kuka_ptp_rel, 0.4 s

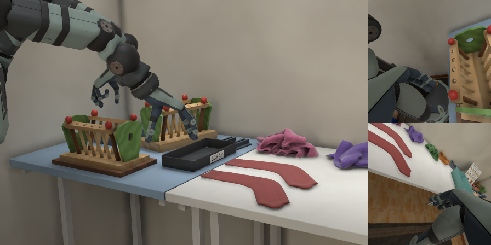R joints 164 49 12 111 39 -7 -42, 503 -358 251, -1 0 -100, 100 0 -1, 81, tips 13 -10 103, 18 89 104, 3 90 105, -11 90 102. L joints 146 -7 12 97 37 -76 153, 429 215 243, 17 17 -97, 97 -20 14, 37, tips 13 -14 105, 20 -64 106, 5 -64 105, -8 -33 55. Torso joints 724. Base. Camera 260 -1486 531, 23 95 -21, 97 -25 -4

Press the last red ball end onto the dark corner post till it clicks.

R: PTP_REL {A1 0.14, A2 0.10, A3 -0.09, A4 0.08, A5 0.03, A6 0.02, A7 -0.06}
L: PTP_REL {A1 -6.37, A2 2.06, A3 0.40, A4 -0.86, A5 -0.15, A6 6.69, A7 2.07}
L: GRIP(33.1)
L: SET_thumb({thumb_x 0.0, thumb_y -1.1, thumb_z -0.1})
L: SET_index({index_x -0.5, index_y 2.0, index_z -0.5})
